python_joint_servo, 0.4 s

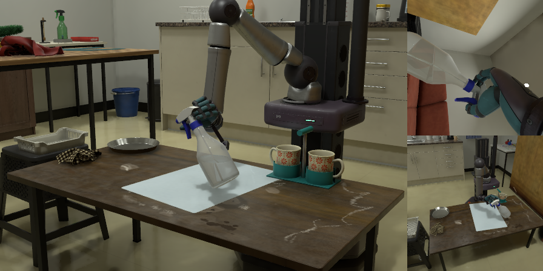R joints 33 55 3 116 123 101 131, 569 -81 642, 100 -4 -8, 8 78 62, 52, tips 14 12 124, 23 82 125, 8 77 125, -10 43 56, -22 42 51. Torso joints 329. Base. Camera 1644 780 916, -78 -59 -22, -60 80 0
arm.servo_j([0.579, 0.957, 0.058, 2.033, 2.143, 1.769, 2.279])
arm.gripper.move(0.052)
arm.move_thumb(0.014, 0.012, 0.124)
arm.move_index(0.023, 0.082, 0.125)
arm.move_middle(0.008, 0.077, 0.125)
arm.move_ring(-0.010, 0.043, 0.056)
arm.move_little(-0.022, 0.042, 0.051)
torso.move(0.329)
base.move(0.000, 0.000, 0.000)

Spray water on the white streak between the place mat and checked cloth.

arm.servo_j([0.929, 1.052, 0.242, 1.992, 2.020, 1.758, 2.281])
arm.gripper.move(0.037)
arm.move_thumb(0.022, 0.027, 0.122)
arm.move_index(0.023, 0.080, 0.125)
arm.move_middle(0.005, 0.070, 0.123)
arm.move_ring(-0.010, 0.044, 0.055)
arm.move_little(-0.021, 0.042, 0.051)
